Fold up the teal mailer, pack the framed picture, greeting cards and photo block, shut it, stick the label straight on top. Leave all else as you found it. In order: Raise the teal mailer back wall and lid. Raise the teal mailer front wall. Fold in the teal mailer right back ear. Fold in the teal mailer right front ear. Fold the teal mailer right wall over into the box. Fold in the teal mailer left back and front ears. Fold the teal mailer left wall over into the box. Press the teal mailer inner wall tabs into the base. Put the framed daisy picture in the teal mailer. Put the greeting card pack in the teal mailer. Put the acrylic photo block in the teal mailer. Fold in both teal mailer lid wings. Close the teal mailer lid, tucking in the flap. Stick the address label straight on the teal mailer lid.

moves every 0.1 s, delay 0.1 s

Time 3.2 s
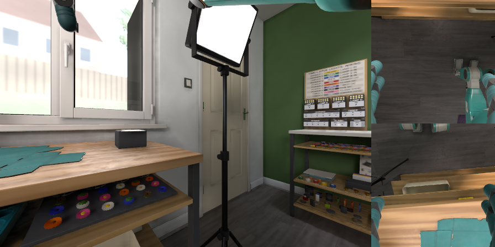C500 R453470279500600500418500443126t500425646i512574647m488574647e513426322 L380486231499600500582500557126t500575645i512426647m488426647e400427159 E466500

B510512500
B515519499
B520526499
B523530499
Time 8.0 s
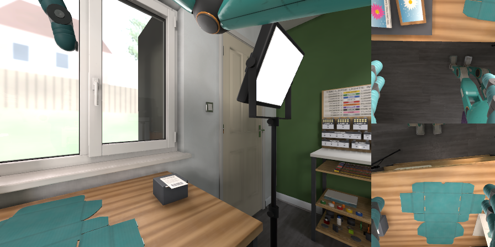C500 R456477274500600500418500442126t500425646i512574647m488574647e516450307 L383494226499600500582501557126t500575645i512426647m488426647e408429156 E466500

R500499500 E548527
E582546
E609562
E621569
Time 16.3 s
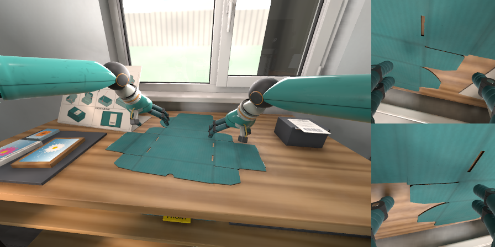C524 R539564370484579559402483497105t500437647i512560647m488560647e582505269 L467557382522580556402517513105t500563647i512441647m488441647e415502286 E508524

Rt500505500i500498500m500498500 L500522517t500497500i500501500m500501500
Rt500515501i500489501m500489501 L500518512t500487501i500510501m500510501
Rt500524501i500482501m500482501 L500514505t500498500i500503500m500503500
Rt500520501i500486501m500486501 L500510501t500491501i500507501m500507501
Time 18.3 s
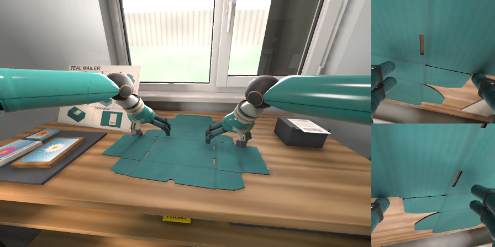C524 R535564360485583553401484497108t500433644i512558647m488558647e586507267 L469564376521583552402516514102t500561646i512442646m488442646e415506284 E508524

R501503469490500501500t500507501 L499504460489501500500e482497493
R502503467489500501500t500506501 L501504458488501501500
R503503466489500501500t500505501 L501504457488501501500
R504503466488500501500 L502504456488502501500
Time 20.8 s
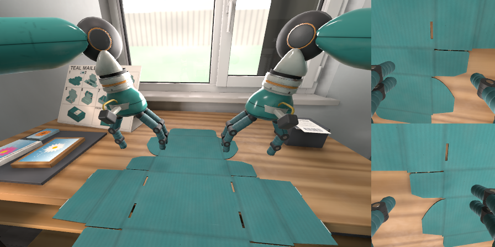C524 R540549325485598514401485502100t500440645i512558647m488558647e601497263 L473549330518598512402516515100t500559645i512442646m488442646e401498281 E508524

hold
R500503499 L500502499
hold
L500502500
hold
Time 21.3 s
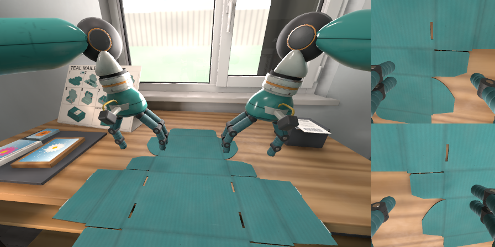C524 R540549324485598514401485502100t500440645i512558647m488558647e602498263 L473549330518598512402516515100t500559645i512442646m488442646e401498281 E508524

hold
B499500501
B492502506
B481505516
B474507523
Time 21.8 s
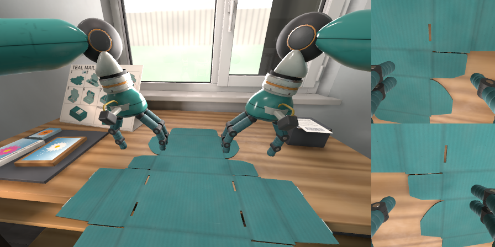C524 R540549324485598514401485502100t500440645i512558647m488558647e601497262 L473549330518598511402516515100t500559645i512442646m488442646e401498281 E508524

B477507520
B488504510
hold
L503503504499500501500
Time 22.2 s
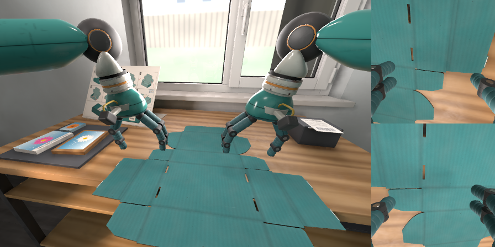C523 R540549325485598514401485502100t500440645i512558647m488558647e602498264 L473549330518598512402516515100t500559645i512442646m488442646e402498282 E508524

hold
hold
hold
hold
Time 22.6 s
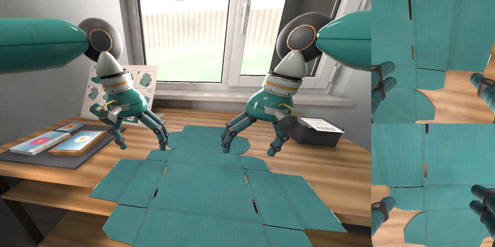C524 R540549324485598514401485502100t500440645i512558647m488558647e602498263 L473549330517598512402516515100t500559645i512442646m488442646e402498282 E508524

hold
hold
hold
R484509483502502498500 L492502500490482493500t500494500i500506500m500506500
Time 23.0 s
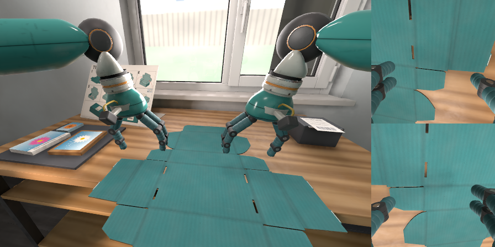C524 R540549324485598514401485502100t500440645i512558647m488558647e602498263 L473549330517598511402515515100t500559645i512442646m488442646e402498281 E508524

R469518466504505495500 L485504500481465487500t500487500i500513500m500513500
R461521459504506494500 L483504501477458484500
R462520459504506494500 L486502501477458484500t500492500i500512500m500512500
R462521459504506494500 L489503501477458484500t500496500i500505500m500505500
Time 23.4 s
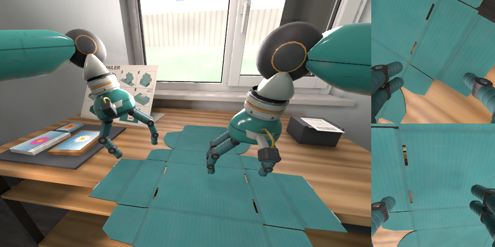C524 R530555313492598519401490507100t500440645i512558647m488558647e599503262 L468550330531595500409529470080t500549645i512452646m488452646e398501278 E508524

R465520462504506495500 L491502502477458484500t500496500i500505500m500505500
R478512476 L493501505477457484500t500494500i500505500m500505500
R492504491501501499500 L495501507475458484500t500502500i500503500m500503500
L495500511470464485500t500491499i500511499m500511499
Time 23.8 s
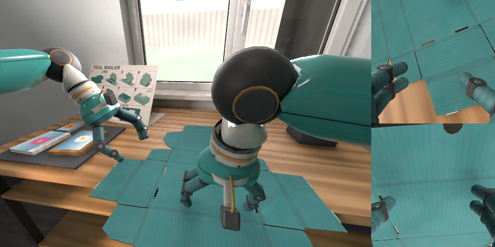C524 R517562298500597525401496514100t500440645i512558647m488558647e589511263 L464551331558581497462523411066t500543645i512460646m488460646e393507271 E508524

L495499515464469485500t500497500i500502500m500502500
L495499518460473485500t500487499i500507499m500507499
R500500501 L496501520459475485500t500500501i500497501m500497501
L499504521459475485500
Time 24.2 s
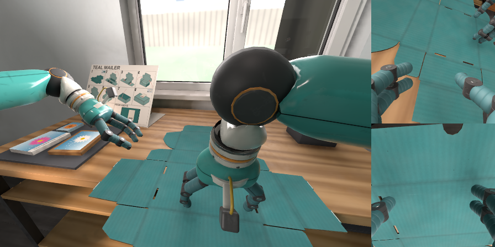C524 R516562298500597525401496514100t500440645i512558647m488558647e589511263 L462550338578561488506474404053t500535645i512466646m488466646e397511271 E508524

R500501500501500500500 L502507522460475486500
R500509498506500499500 L504510522459474485500t500502500i500498500m500498500
R500517497512500499500 L505512520462476486500
R500517496516501499500 L508512511476485492500
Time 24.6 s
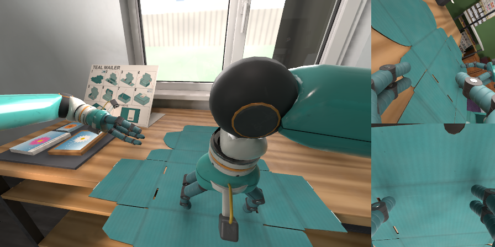C524 R516565298501595530401496514100t500440645i512558647m488558647e589512262 L464552347594533492523421443059t500539646i512463647m488463647e412512279 E508524

R500512496516501499500 L512510503
R499507497511500500500 L521507497
L531503495
L537501494e497515489
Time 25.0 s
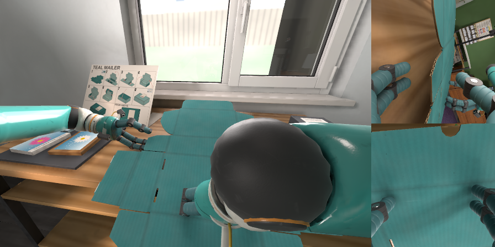C524 R516569297502588547401495514101t500440645i512558647m488558647e590517259 L469556348596527496523413457060t500539646i512462647m488462647e419514281 E508524

Rt500501501 L538500494e501511492
L537500494e505510494
R501500501498500500500t500502501 L535500495e508509496
R501496503490500500500t500502500 L522500497e505505498
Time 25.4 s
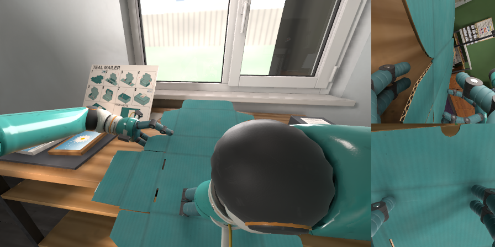C524 R516569297502588548401495514101t500440646i512558647m488558647e590517259 L485556346596528496523413457060t500539646i512462647m488462647e419519277 E508524

R502489507484499501500 Le502502499
R506481523498500501500
R512479538515501500500t500499500
R512485542515500499500
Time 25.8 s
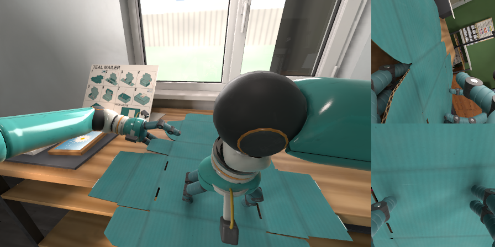C524 R518564302501593538401496514099t500442646i512558647m488558647e590512262 L491556345596528496523413457060t500539646i512462647m488462647e421520277 E508524

R509495538
R504508527501500500500
R502517515
R501519505
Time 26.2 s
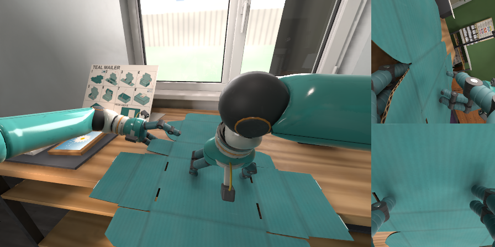C524 R521563318502587549401494514100t500441646i512558647m488558647e591509263 L491556345596528496524413457061t500539646i512461647m488462647e421520277 E508524

R502517501
R502516500t500501500 Li500506500
Lm500506500
Li500508499m500508499
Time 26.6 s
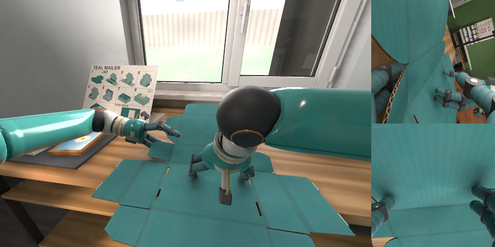C524 R521565319502586550401494514101t500440645i512558646m488558647e590511263 L491556345596528496523413457066t500539646i512457647m488456647e421521277 E508524

Li500509499m500509499
Rt500502501 L501497501502500500500i500510499m500510499
Rt500503501i500501501 L505494497512502500500m500510499
L509491492524506500500i500509499m500511499
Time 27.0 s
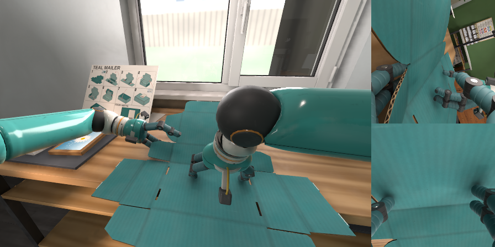C524 R521565319502586550401494515101t500440645i512558646m488558647e590511263 L491556345596528497523414454064t500539646i512459647m488458647e421521277 E508524

L507489484534509500500i500509499m500511499
Rt500504501 L502490477540511499500i500509499m500512499
L496495474541512498500e478513477
L495499475538512498500
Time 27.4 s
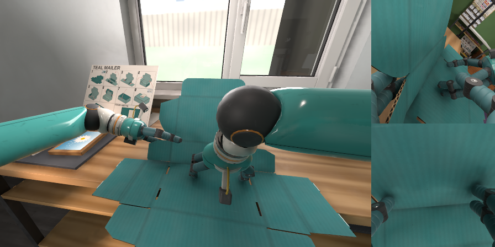C524 R521565319502586550401494515101t500440645i512558647m488558647e590511263 L492552338595530499515448416059t500539646i512464646m488461646e414526270 E508524

Rt500504501i500502501 L498505481532506503500i500504500
L502512486528499508500i500503500
L504517488526495510500i500501500
Rt500504501 L504519488525493511500m500506500
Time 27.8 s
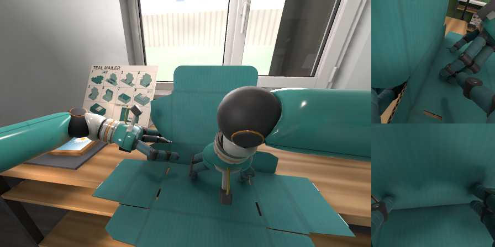C524 R521565319502586551401494514101t500440645i512558647m488558647e590511263 L492554332594534506511488401057t500539646i512466646m488464646e406530260 E508524

Ri500501500 L503519489525493511500i500501500
Rt500505502 L503519489523493510500i500500501m500505500
L503513492514496506500m500504500
Li500499500m500503500
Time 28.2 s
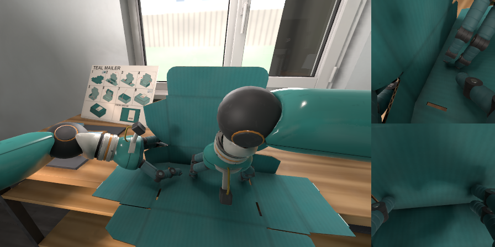C524 R521565320502586551401494514101t500440645i512558647m488558647e590511263 L493561328585542532521530407058t500539646i512464647m488465646e401535249 E508524

L503506497500500501500
Rt500505501 Lm500503500
Lm500503500
Lm500502500
Rt500506501 L504506498
L504506500m500502500
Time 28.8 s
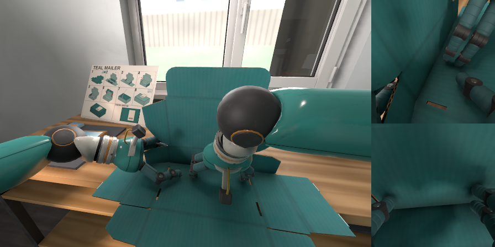C524 R521565319503586550401494515101t500440646i512558646m488558647e590511263 L492561328585542533521532407059t500539646i512462646m488464646e400535248 E508524

Rt500506500 L504510500498500500500
L504514499
L504520497m500502501
L504524497i500502501
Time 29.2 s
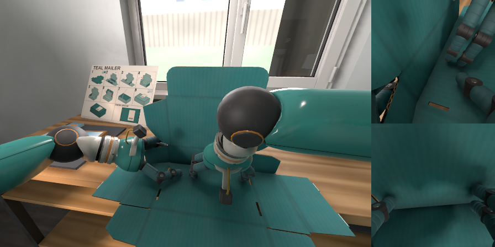C524 R522565320503586551401494515100t500441645i512559646m488558647e590511263 L493561329585541534521532408060t500539646i512462646m488462646e401535248 E508524

L504523495497501500500i500500501
Li500499500m500508500
hold
Lm500510501
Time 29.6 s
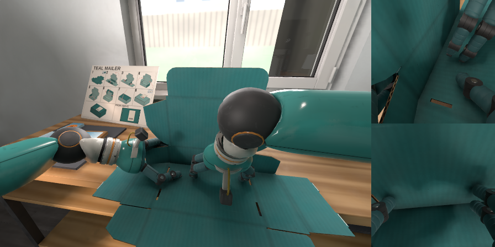C524 R522566320502586551401494514101t500441645i512559646m488558647e590511263 L492563330584543534520534408062t500539646i512463647m488457647e402535249 E508524

Ri500500501 L505516493m500511501
Rt500506502 L505509493
L505501493m500512501
L504500490m500512500
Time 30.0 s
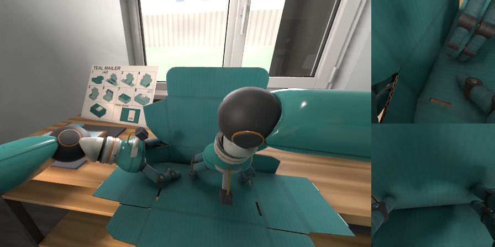C524 R522565320502586551401494514101t500441645i512559646m488558647e590511263 L492563330583544534519534408062t500539646i512462647m488459646e401535250 E508524

Ri500500501 L503504487
L503513489
L504521493m500506500
L503522494
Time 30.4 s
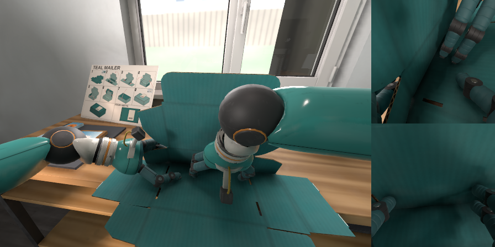C524 R521565319502586551401493514100t500441646i512558646m488558647e591511263 L492562327584543532520532407059t500539646i512462647m488464647e400535247 E508524

L503521494m500506500
hold
Ri500499501
L504517495
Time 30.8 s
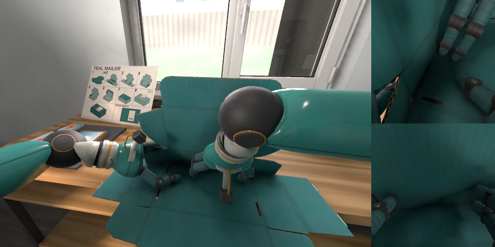C524 R522565320501586551401493515100t500441646i512559646m488558647e591511263 L492563327583543534520535408060t500539646i512462647m488462647e400536247 E508524

L504509495m500507500
Rt500506500 L504501496
L505500501
L506502506
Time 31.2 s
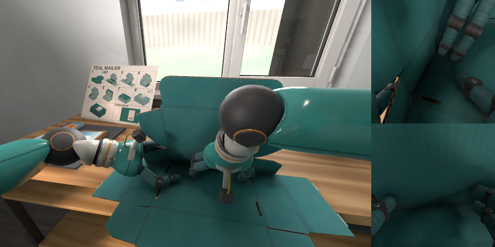C524 R521565320501586551401493515100t500441646i512558646m488558647e591511263 L492563326583544534520533408060t500539646i512462647m488462647e399535247 E508524

L505512504
L504522499m500504500
L503523496m500503500
L503521494
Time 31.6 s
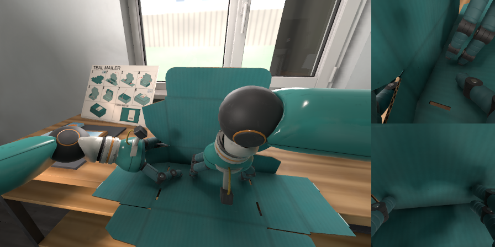C524 R522565319502586551401494514101t500441645i512559646m488558647e591511263 L493562329585542533520532408059t500539646i512462647m488465647e402535249 E508524

Lm500504500
Rt500507502
Ri500498502 L504516494
Ri500498501 L504508494
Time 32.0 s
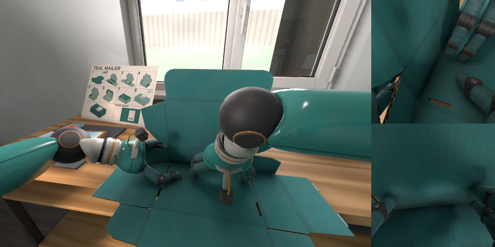C524 R522565320502586551401493514100t500441645i512559646m488558647e591511263 L492564330583543534520534408060t500539646i512462647m488462646e402535249 E508524

L504500495m500505501
L505499502
L506502508
L505513506
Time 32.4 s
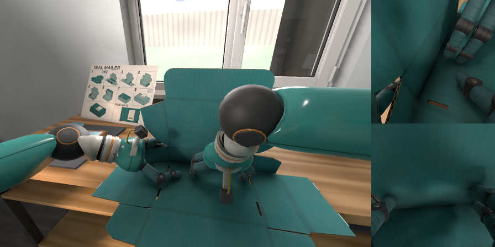C524 R521565319502586551401494514100t500440646i512558647m488558647e591511263 L493562329584544532519532407059t500539646i512462647m488463647e401535250 E508524

L503522501m500501500
L501520498
L499513499m500499500
Ri500497501 Lm500498500
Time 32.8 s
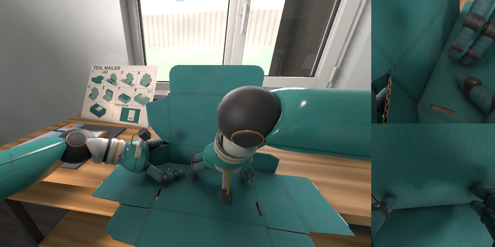C524 R521565320503586551401494514100t500441646i512559647m488558647e590511263 L494565331585541532520531407057t500538645i512462647m488466647e404536250 E508524

Lt500502500m500497499
R500510500t500508500i500495500m500497500
R500500500t500513500i500488500m500489500 Lt500503500m500497499
R499488496499501503500t500512500m500489500 Lt500503501
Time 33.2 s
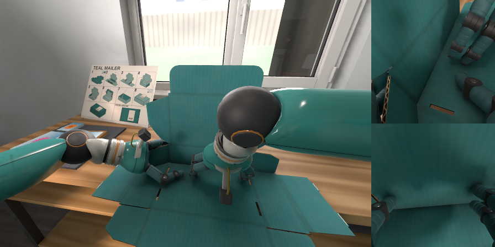C524 R521565320503586551401494514100t500441646i512559647m488557647e590511263 L494565331585541532520530407058t500537645i512462647m488464646e404536250 E508524

R493480481500506516500t500508500i500488500m500489500 Lm500498500
R488481461500511531500t500503500i500488500m500489500e531517469 Lt500503501
R486488450500514538500t500503500i500495500m500495500
R485491448500515539500t500505500i500495500m500495500
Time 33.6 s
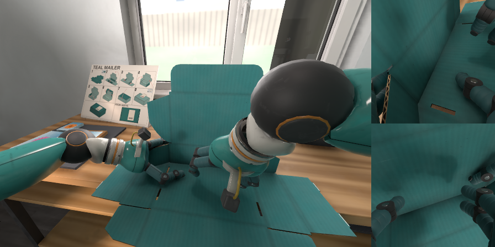C524 R518557308482584551409466525072t500453646i512543647m488542647e597513257 L494564331585541532520529407060t500539645i512462647m488461646e404536250 E508524

R483494447499515539500t500507500i500496500m500497500 Lt500503501m500500501
R483498447500514539500i500491499m500491499
R482504449500514539500t500502500i500498500m500498500 Lt500503501
R481511452500514539500t500507499i500495500m500495500e498533406
